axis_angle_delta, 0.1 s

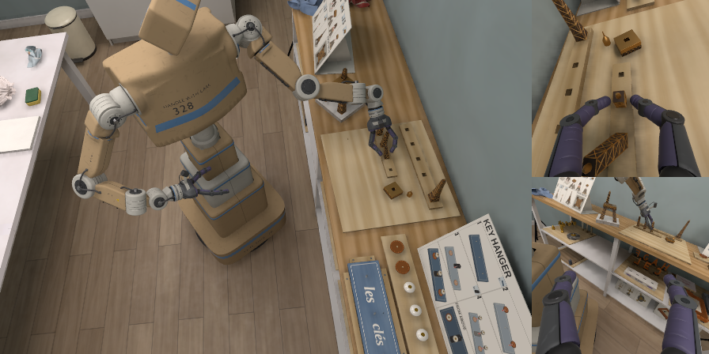R 269 -94 124, 11 94 -33, 98 -5 19, 126, tips 0 -74 146, 0 74 147. L 558 525 56, 69 -22 -69, -47 -86 -20, 28, tips 0 23 146, 0 -22 146. Base. Camera 1046 -290 1381, -45 24 -86, 60 80 -9

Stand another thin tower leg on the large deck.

right position: 0.0 0.0 0.0; rotation: 0.40 -0.91 -0.04 0.1
left position: 0.0 0.0 0.0; gripper: 2.2; thumb: 0.0 -0.6 0.0; index: 0.0 0.4 0.0
base: 0.0 0.0 0.0
